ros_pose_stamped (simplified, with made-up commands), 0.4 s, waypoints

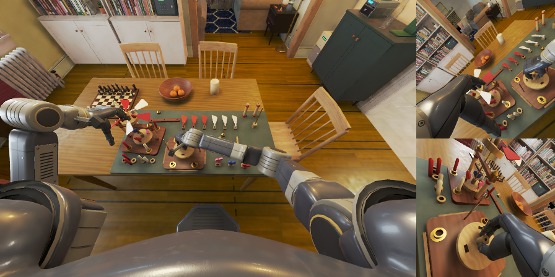R 472 139 107, 0 0 -100, 77 64 0, 14, tips 16 31 125, 25 59 125, 6 60 126, -10 43 56, -22 42 51. L 413 340 350, 0 0 -100, -99 17 0, 96, tips 15 12 123, 21 -106 124, 4 -106 125, -13 -107 122, -28 -104 102. Base. Head 0 58. Camera 103 2 784, 53 0 -85, 0 -100 0
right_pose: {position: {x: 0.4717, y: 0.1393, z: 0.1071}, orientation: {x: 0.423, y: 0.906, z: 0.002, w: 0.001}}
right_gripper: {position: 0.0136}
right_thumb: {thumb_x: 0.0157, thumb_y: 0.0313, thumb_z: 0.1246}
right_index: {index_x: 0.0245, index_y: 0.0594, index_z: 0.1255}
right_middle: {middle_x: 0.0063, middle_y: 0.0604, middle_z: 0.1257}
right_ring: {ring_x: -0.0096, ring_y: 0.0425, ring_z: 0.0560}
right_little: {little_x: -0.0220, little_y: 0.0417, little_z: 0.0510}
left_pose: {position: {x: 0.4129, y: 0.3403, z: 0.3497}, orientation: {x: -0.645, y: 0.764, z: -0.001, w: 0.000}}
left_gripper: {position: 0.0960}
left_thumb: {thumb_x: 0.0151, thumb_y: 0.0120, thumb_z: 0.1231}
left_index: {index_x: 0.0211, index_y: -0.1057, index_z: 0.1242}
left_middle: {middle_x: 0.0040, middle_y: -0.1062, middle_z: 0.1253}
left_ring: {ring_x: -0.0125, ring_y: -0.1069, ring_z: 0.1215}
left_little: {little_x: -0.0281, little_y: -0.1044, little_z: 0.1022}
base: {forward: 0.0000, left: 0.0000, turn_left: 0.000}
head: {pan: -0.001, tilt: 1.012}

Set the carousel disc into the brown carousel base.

right_pose: {position: {x: 0.4722, y: 0.1393, z: 0.1053}, orientation: {x: 0.421, y: 0.907, z: 0.002, w: 0.001}}
right_gripper: {position: 0.0004}
right_thumb: {thumb_x: 0.0166, thumb_y: 0.0459, thumb_z: 0.1204}
right_index: {index_x: 0.0230, index_y: 0.0525, index_z: 0.1233}
right_middle: {middle_x: 0.0059, middle_y: 0.0524, middle_z: 0.1224}
right_ring: {ring_x: -0.0098, ring_y: 0.0421, ring_z: 0.0562}
right_little: {little_x: -0.0215, little_y: 0.0410, little_z: 0.0512}
left_pose: {position: {x: 0.4128, y: 0.3406, z: 0.3497}, orientation: {x: -0.645, y: 0.764, z: -0.001, w: 0.000}}
